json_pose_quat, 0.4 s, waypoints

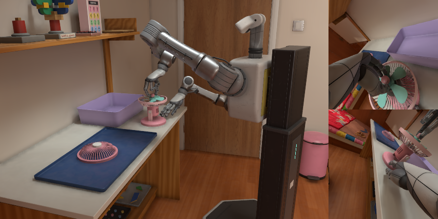R 574 -41 0, 1 5 -100, 10 99 5, 39, tips 30 105 101, 29 155 104, 5 166 110, -19 157 105. L 609 138 181, 2 1 -100, -22 -98 -1, 30, tips 15 -27 134, 26 -74 135, 7 -74 136, -11 -43 71. Base. Camera -539 1296 594, 64 -70 -30, -74 -67 -3
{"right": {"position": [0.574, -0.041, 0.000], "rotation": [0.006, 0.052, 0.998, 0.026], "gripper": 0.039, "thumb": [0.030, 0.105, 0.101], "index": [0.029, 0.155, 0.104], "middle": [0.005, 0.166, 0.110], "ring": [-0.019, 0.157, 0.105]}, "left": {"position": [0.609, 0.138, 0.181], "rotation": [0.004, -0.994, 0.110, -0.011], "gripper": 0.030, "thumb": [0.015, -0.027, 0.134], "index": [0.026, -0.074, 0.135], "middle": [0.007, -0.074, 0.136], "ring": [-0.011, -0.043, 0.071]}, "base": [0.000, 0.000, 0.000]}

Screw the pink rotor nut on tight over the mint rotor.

{"right": {"position": [0.573, -0.042, -0.006], "rotation": [0.000, 0.052, 0.999, 0.001], "gripper": 0.025, "thumb": [0.030, 0.104, 0.101], "middle": [0.005, 0.153, 0.122], "ring": [-0.019, 0.156, 0.106]}, "left": {"position": [0.609, 0.138, 0.180], "rotation": [0.009, -0.935, -0.355, -0.005], "gripper": 0.031, "thumb": [0.015, -0.026, 0.134], "index": [0.025, -0.074, 0.135], "middle": [0.007, -0.074, 0.135]}, "base": [0.000, 0.000, -0.001]}
